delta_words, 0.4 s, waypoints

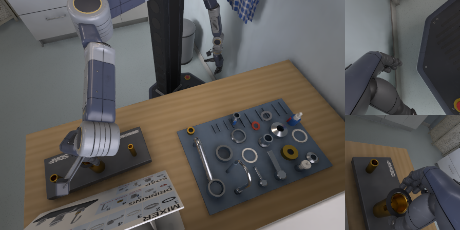R -255 558 181, 0 100 0, -92 0 39, 56, tips 16 12 124, 21 83 126, 4 82 125, -13 89 122, -27 91 109. L 274 1069 1026, -37 87 32, -66 -49 57, 96, tips 15 12 123, 21 -106 124, 4 -106 125, -13 -107 122, -28 -104 102. Base. Camera 1505, 0 86 50, 100 0 0

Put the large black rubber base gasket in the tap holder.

R down 5 close 1t500500500m500500500r500500500l500501500 L right 0 tipaway 0 B500500500
